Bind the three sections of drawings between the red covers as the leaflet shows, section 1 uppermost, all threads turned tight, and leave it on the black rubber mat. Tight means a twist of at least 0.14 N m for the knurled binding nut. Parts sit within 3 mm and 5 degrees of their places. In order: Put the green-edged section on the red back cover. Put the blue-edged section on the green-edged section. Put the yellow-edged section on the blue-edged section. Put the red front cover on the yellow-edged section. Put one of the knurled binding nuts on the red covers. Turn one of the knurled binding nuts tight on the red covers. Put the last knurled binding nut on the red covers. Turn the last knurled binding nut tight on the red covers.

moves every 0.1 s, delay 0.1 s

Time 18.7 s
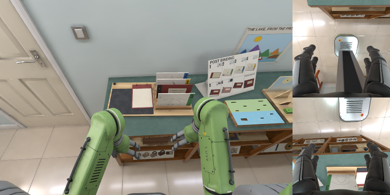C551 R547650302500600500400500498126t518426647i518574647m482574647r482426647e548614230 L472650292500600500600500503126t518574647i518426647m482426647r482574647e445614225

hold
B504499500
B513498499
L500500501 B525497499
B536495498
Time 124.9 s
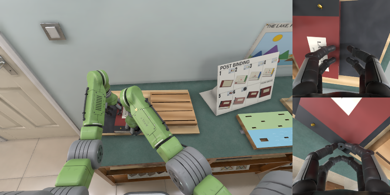C551 R487668327503600494588500547015t518485646i518516646m482505642r482495642e528610267 L454669357513599500401513501028t518522646i518478647m482478647r482521647e448623282

R492499497500558501500
R491499500500558501500
R492500502500558500500
R493499504500558500500t501515493i500475488
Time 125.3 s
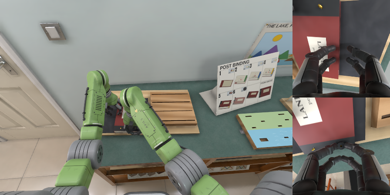C551 R484668327498600494596500472015t518485646i518516646m482505642r482495642e528614267 L453669358513599500401513501027t518522646i518478647m482478647r482521647e448623282

R493499505500558500500
R495499506500558500500
R497499507500557500500
R499500508500558500500
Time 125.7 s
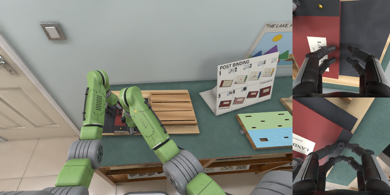C551 R481668329494600497539500408015t519484646i518516646m482505642r482495642e527619268 L454669358513599500401513501027t518522646i518478647m482478647r482521647e448623282

R501500508501558500500
R503499508501558500500 Lm500499500
R504499507500558500500e499504502
R506500506500558500500
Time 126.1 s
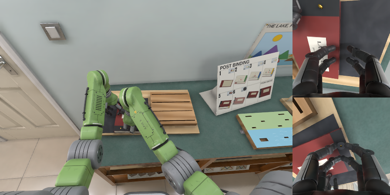C551 R481668333495600503454500411015t519484646i518516646m482505642r482495642e527624269 L454669358513599500401513501028t518522646i518478647m482478647r482521647e448623282

R508500504500558500500t500517493
R508499502500558500500t500517492i500474487m500486492
R509500501500558500500
R509500499500557500500
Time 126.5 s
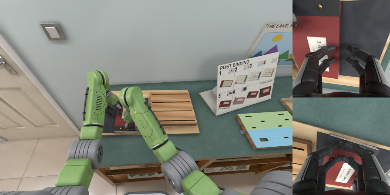C551 R484668335499600506402500480015t519484646i518515646m482505642r482495642e527626270 L454669358513599500401513501028t518522646i518478647m482477647r482521647e448623282

R509499497500558500500 Lm500501500
R508499495500558500500 Li500499500
R507500494500557500500
R505500492500558500500e500500501
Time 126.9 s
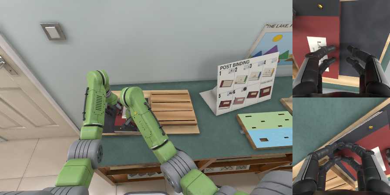C551 R488668335504600505422500563015t519484646i518515646m482505642r482495642e527628270 L454669358513599500401513501028t518522646i518478647m482478647r482521647e448623282

R504500491500557500500
R502500492500550500500
R501499493500541500500
R500499495499529500500r500514492
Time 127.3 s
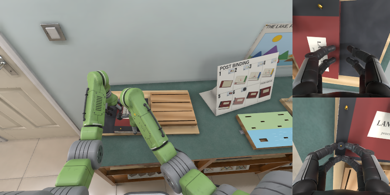C551 R489669331506600501495500600015t519484646i518515646m482505642r482495642e527630270 L454669358513599500401513501028t518522646i518478646m482478647r482521647e448624282

R500500496499519500500
R500500497500509500500
Rt500511495i500481492m500493496r500507497 Li500500501
R501499499500500500500t500513494i500479490m500490495r500509495
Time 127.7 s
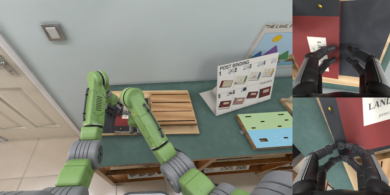C551 R489669330506600498526500596015t519485646i518515646m482505642r482495642e526631270 L454669357513599500401513501028t518522646i518478646m482478647r482521647e448624282

Rt500515493i500476488m500487493r500512493
Rt500518491i500472486m500483491r500516491
Rt500514494i500478490m500487493r500512494
R500500499500500500500t500505498i500492497m500496498r500504498
R500499499500501500500t500499500i500501500m500501500r500499500
R501499499500499500500t500499500i500501500m500502500r500499500
R501498500500495500500t500498500i500501500m500502500r500498500
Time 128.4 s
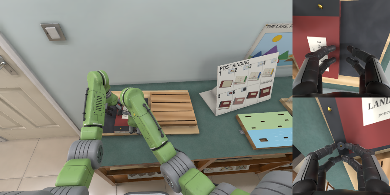C551 R489669330506600498527500596018t519483646i518517646m482506642r482494642e526630270 L454669358513599500401513501028t518522646i518478647m482478647r482521647e448624282

R501496501500486500500t500498500i500502500m500502500r500498500
R501494503500475500500t500497500i500503500m500503500r500497500
R500494505500461500500t500498500
R499494506500450500500i500502500m500508502r500492502
